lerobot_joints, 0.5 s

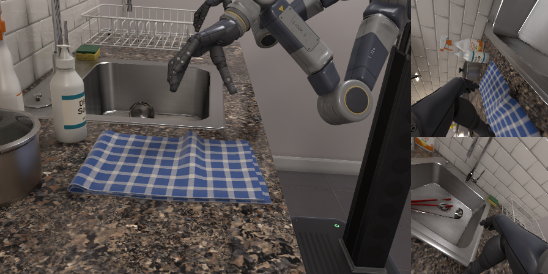R joints 10 55 -40 106 18 -116 40, 498 -75 1050, 0 0 -100, 100 0 0, 96, tips 15 -12 123, 21 106 124, 4 106 125, -13 107 122, -28 104 102. L joints 48 48 -41 99 -2 -94 -11, 527 453 1030, -6 61 -79, -99 -14 -4, 96, tips 15 12 123, 21 -105 124, 4 -106 125, -12 -107 122, -28 -104 102. Torso joints 584. Camera 528 1230 1284, -1 -91 -42, -100 -1 7
{"right_j1.pos": 9.8, "right_j2.pos": 55.3, "right_j3.pos": -40.0, "right_j4.pos": 106.1, "right_j5.pos": 18.3, "right_j6.pos": -115.6, "right_j7.pos": 39.6, "right_grip.pos": 100, "right_thumb_x.pos": 15.0, "right_thumb_y.pos": -12.1, "right_thumb_z.pos": 123.1, "right_index_x.pos": 21.1, "right_index_y.pos": 105.6, "right_index_z.pos": 124.2, "right_middle_x.pos": 4.0, "right_middle_y.pos": 106.3, "right_middle_z.pos": 125.3, "right_ring_x.pos": -12.5, "right_ring_y.pos": 106.7, "right_ring_z.pos": 121.6, "right_little_x.pos": -28.1, "right_little_y.pos": 104.4, "right_little_z.pos": 102.2, "left_j1.pos": 48.3, "left_j2.pos": 47.6, "left_j3.pos": -41.2, "left_j4.pos": 99.2, "left_j5.pos": -2.0, "left_j6.pos": -94.1, "left_j7.pos": -11.2, "left_grip.pos": 100, "left_thumb_x.pos": 15.1, "left_thumb_y.pos": 12.3, "left_thumb_z.pos": 122.8, "left_index_x.pos": 21.0, "left_index_y.pos": -105.4, "left_index_z.pos": 124.3, "left_middle_x.pos": 3.7, "left_middle_y.pos": -106.1, "left_middle_z.pos": 125.3, "left_ring_x.pos": -12.1, "left_ring_y.pos": -107.3, "left_ring_z.pos": 121.8, "left_little_x.pos": -27.9, "left_little_y.pos": -104.3, "left_little_z.pos": 102.2, "t1.pos": 584.5}

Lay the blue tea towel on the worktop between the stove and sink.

{"right_j1.pos": 9.8, "right_j2.pos": 55.4, "right_j3.pos": -39.9, "right_j4.pos": 106.0, "right_j5.pos": 18.3, "right_j6.pos": -115.6, "right_j7.pos": 39.6, "right_grip.pos": 100, "right_thumb_x.pos": 14.9, "right_thumb_y.pos": -12.0, "right_thumb_z.pos": 123.1, "right_index_x.pos": 21.1, "right_index_y.pos": 105.6, "right_index_z.pos": 124.3, "right_middle_x.pos": 3.9, "right_middle_y.pos": 106.3, "right_middle_z.pos": 125.3, "right_ring_x.pos": -12.6, "right_ring_y.pos": 106.7, "right_ring_z.pos": 121.6, "right_little_x.pos": -28.2, "right_little_y.pos": 104.3, "right_little_z.pos": 102.2, "left_j1.pos": 49.7, "left_j2.pos": 49.3, "left_j3.pos": -41.0, "left_j4.pos": 104.5, "left_j5.pos": -0.1, "left_j6.pos": -100.3, "left_j7.pos": -12.1, "left_grip.pos": 100, "left_thumb_x.pos": 14.9, "left_thumb_y.pos": 12.1, "left_thumb_z.pos": 122.8, "left_index_x.pos": 20.9, "left_index_y.pos": -105.7, "left_index_z.pos": 124.3, "left_middle_x.pos": 3.7, "left_middle_y.pos": -105.7, "left_middle_z.pos": 125.3, "left_ring_x.pos": -12.1, "left_ring_y.pos": -106.4, "left_ring_z.pos": 121.8, "left_little_x.pos": -28.1, "left_little_y.pos": -104.3, "left_little_z.pos": 102.3, "t1.pos": 583.8}
